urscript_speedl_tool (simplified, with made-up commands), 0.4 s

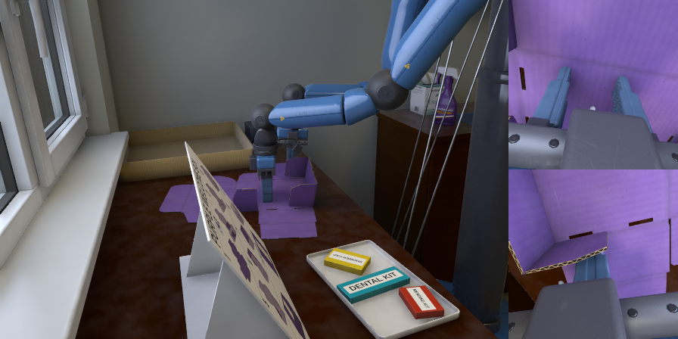R 90 466 1278, -9 98 -19, -100 -8 5, 0. L 11 488 1125, -1 100 0, 2 0 100, 50. Base. Camera 503, -2 34 94, 100 5 0

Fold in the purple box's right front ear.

right: speedl(in_tool([0.116, -0.044, 0.020, 0.13, 0.08, 0.01]), a=5)
right: rq_move(255)
left: speedl(in_tool([0.000, 0.000, 0.000, 0.00, 0.00, 0.00]), a=5)
left: rq_move(118)
set_base([0.000, 0.000, 0.000])
